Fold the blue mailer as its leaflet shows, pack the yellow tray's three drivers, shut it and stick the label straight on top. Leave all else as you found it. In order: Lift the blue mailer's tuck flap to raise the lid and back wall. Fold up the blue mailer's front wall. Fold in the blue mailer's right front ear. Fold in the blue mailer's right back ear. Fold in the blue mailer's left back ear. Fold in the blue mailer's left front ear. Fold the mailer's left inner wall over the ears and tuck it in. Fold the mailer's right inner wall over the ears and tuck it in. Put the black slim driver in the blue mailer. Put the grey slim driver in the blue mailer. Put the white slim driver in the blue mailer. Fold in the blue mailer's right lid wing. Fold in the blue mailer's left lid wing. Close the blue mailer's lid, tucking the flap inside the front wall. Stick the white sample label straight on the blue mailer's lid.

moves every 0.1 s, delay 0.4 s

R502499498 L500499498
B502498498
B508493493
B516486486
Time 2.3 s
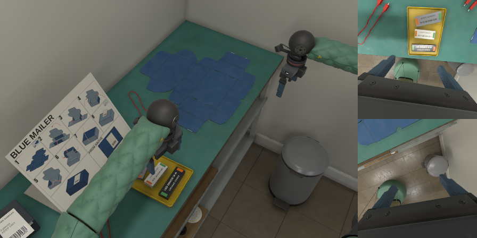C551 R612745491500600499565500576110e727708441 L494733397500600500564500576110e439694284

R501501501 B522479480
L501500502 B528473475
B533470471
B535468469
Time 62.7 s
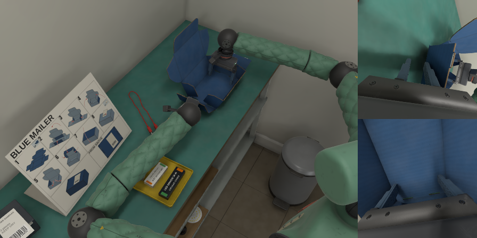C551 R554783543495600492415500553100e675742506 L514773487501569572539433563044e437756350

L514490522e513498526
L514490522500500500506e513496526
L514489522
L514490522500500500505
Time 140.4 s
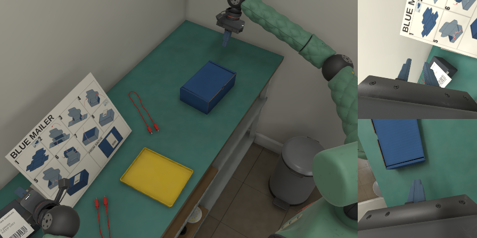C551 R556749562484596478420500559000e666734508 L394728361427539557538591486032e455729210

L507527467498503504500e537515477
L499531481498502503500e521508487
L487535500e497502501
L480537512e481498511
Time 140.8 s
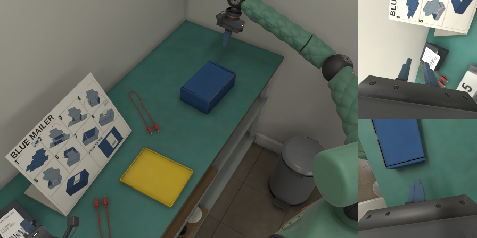C551 R556749562484596478420500559000e666734508 L400739341427536559531593481032e475743193

L485524512e481497511
Le491499505
hold
hold
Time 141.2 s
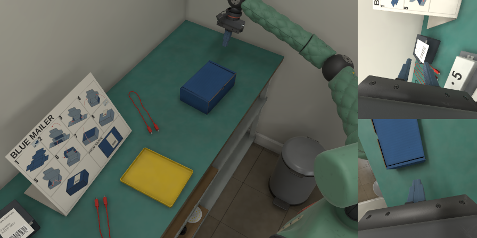C551 R557749562484596478420500560000e666734508 L397753336428535560527594478032e486748186

hold
hold
L501499500
hold
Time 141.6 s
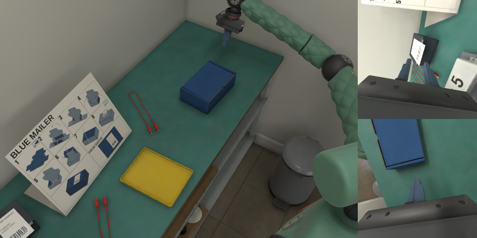C551 R556749562484596478420500559000e666734508 L395758337428535560527594478032e483748188

hold
hold
hold
R502499500 L501498501
R503500501
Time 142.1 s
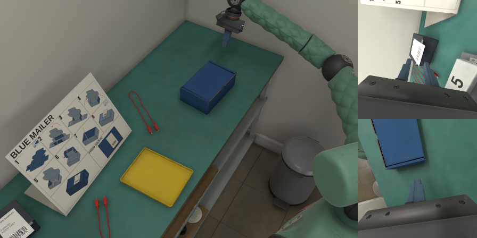C551 R556749562484596478420500559000e666734508 L395758338428535560527594478032e483748188

hold
hold
hold
L494504507500501501500
L486510514
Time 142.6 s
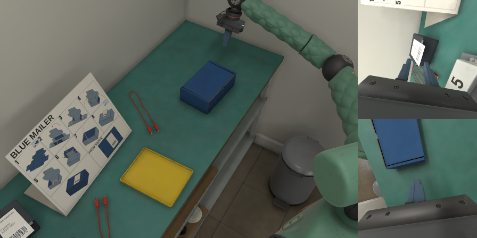C551 R557749562484596478420500559000e666734508 L395758338428535560527594478032e483748189

L483511516500501501500
L484509514e478494515
L487504511e481496514
L489501510
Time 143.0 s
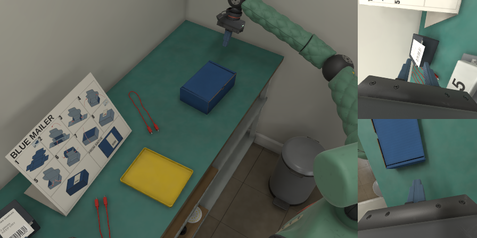C551 R557749562484596478420500560000e666735508 L393759340428534560526594478032e481747189

L494499506
hold
hold
L501498500500500500468
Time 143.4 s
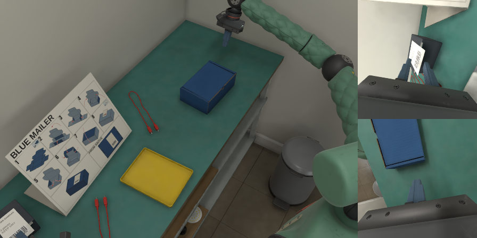C551 R557749562484596478420500559000e666735508 L386763346428534561526594478032e474745195

L501498500
hold
hold
hold
hold
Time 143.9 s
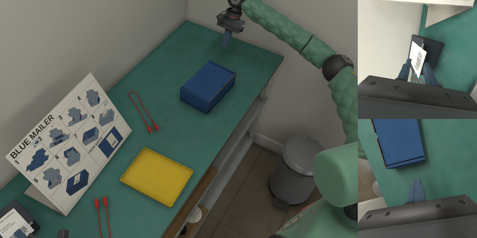C551 R557749562484596478420500559000e666734508 L385763347428534560526594478032e471744196

hold
hold
L501485500
L501471500
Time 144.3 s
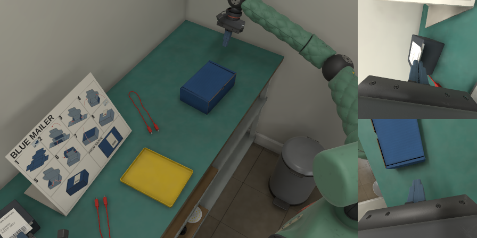C551 R557749562484596478420500559000e666734508 L384763347428534561526594478000e471744196

L504456499e495493502
L508448499e494495504
L514449508e488492508
L521452518e480488516
L525456525
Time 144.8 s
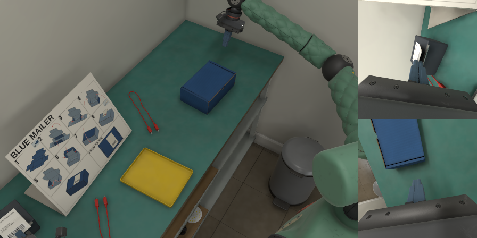C551 R557749562484596478420500559000e666734508 L384758347428534561526594478000e471742196

L527456528
L528458529
R501498499 L529456529
L529456530
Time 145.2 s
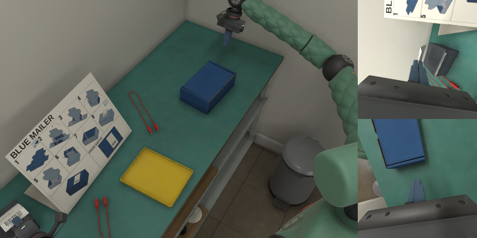C551 R557749562484596478420500559000e666734508 L390738350428534561526594478000e468740199

L528457529500499500500
L528457529
L528458529
L528458529
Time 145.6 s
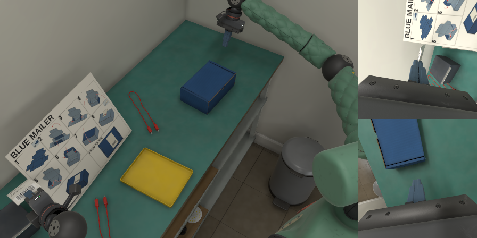C551 R557749562484596478420500559000e666734508 L401720362428534560526594478000e458732208

L528458529e477462540
L528459529501500501500
L529462530
L530470531500499500500
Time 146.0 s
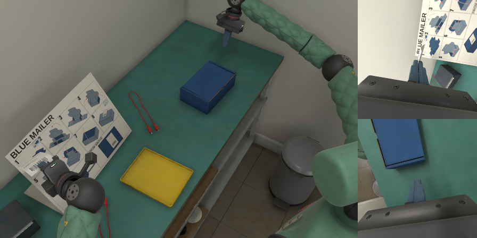C551 R557749562484596478420500559000e666734508 L412703375428534560526594478000e446720221

L531474532e486459545
L531481532e489463545
L532486532e491465545
L533493534e492467548
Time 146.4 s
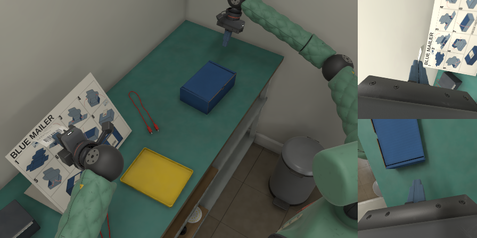C551 R557749562484596478420500559000e666734508 L424687387427534560526594478000e438705236

L534498536e493470551
L535507537e494474554
L535512536500499500500e496475556
L536516537e497477559
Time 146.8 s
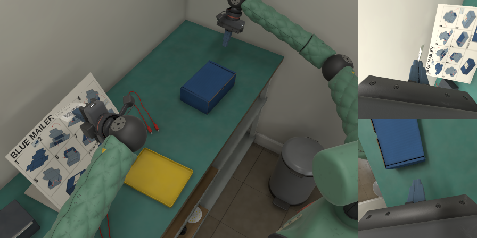C551 R557749562484596478420500559000e666734508 L437679401427534559526594478000e434689254

L536518538e499481561
L535519537e501484562
L536519537e503487564
L536518537e506489565
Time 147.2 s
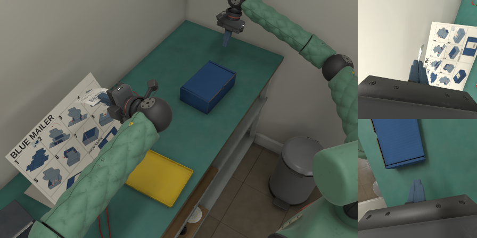C551 R557749562484596478420500559000e667734508 L451681417426534559526594479000e432677275

L536520538500500500500e509491567
L535519537e511494565
L535519536e514498565
L536519537e516500565
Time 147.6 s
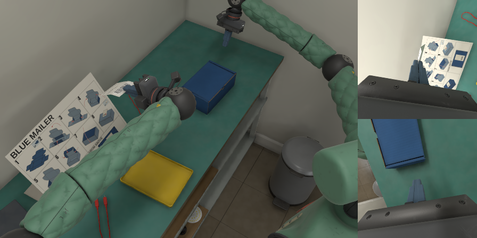C551 R557749563484596477420500559000e667734508 L466690434426534558526594479000e433668299

L536519537e518503564
L536519537500499500500e521504564
L535520537e523507562
L536519538e523509559
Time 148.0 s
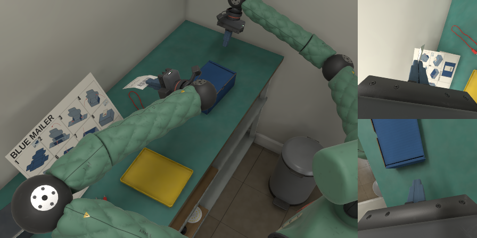C551 R557749563484596477420500559000e667734508 L482699450426534558526594479000e438664326

L534519536e525511556
L535519537e528512555
L535519536e529515553
L536519537501500500500e531516552
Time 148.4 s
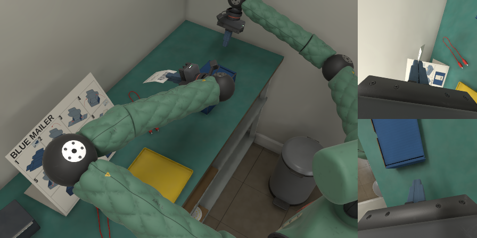C551 R557749563484596477420500559000e667734508 L497708467425534557526594479000e447664352

L536519537e533517550
L535519537e534519547
L536519538500500500500e536521546
L535518537e537521543
